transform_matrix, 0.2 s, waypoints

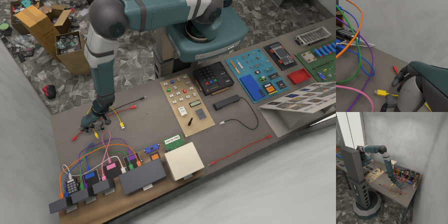R 164 -574 832, 27 -6 -96, -21 -98 0, 11, tips 17 28 107, 18 66 108, 6 43 74. Base. Camera 520 -355 1690, -33 18 -93, 40 92 3
matrix: 0.941 -0.212 0.265 0.164 -0.203 -0.977 -0.061 -0.574 0.272 0.003 -0.962 0.832; gripper: 0.011; thumb: 0.017 0.028 0.107; index: 0.018 0.066 0.108; middle: 0.006 0.043 0.074
base: 0.000 0.000 0.000

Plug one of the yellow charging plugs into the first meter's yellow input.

matrix: 0.973 -0.112 0.202 0.172 -0.109 -0.994 -0.022 -0.580 0.203 -0.001 -0.979 0.818; thumb: 0.017 0.028 0.106; index: 0.018 0.066 0.107
base: 0.000 0.000 0.001
